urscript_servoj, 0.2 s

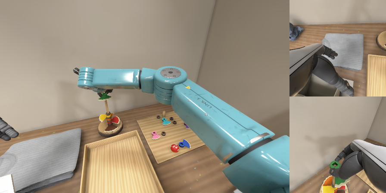R joints 114 15 -101 64 52 -86 140, 744 -184 259, 60 12 -79, 22 -97 3, 13, tips 15 27 124, 16 66 125, 6 45 63. L joints 95 20 -47 76 64 -115 76, 586 131 284, -31 -40 -86, -79 -40 47, 96, tips 15 12 123, 21 -106 124, 4 -106 125. Torso joints 228. Base. Head -36 28. Camera 176 -53 530, 72 -51 -47, -58 -81 0
servoj([1.9820, 0.2694, -1.7630, 1.1211, 0.9074, -1.5028, 2.4417]) # right
rq_move(220) # right
set_thumb([0.015, 0.027, 0.124]) # right
set_index([0.016, 0.066, 0.125]) # right
set_middle([0.006, 0.045, 0.063]) # right
servoj([1.6653, 0.3535, -0.8142, 1.3217, 1.1142, -2.0112, 1.3348]) # left
rq_move(0) # left
set_thumb([0.015, 0.012, 0.123]) # left
set_index([0.021, -0.106, 0.124]) # left
set_middle([0.004, -0.106, 0.125]) # left
set_torso([0.228])
set_base([0.000, 0.000, 0.0000])
set_head([-0.6213, 0.4924])

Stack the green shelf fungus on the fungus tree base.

servoj([1.9602, 0.2777, -1.7677, 1.1384, 0.8900, -1.4960, 2.4655]) # right
rq_move(255) # right
set_thumb([0.017, 0.047, 0.118]) # right
set_index([0.019, 0.046, 0.118]) # right
